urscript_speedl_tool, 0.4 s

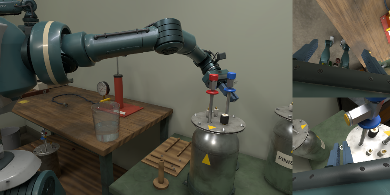R 314 203 667, 39 60 -69, -86 -1 -50, 9. L -549 56 982, 0 100 0, 99 0 11, 110. Base. Camera 1231, 0 29 96, 100 0 0

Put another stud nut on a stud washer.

speedl(in_tool([-0.028, 0.026, 0.066, -0.16, -0.01, 0.14]), a=5) # right
rq_move(255) # right
speedl(in_tool([0.000, 0.000, 0.000, 0.00, 0.00, 0.00]), a=5) # left
rq_move(0) # left
set_base([0.000, 0.000, 0.000])
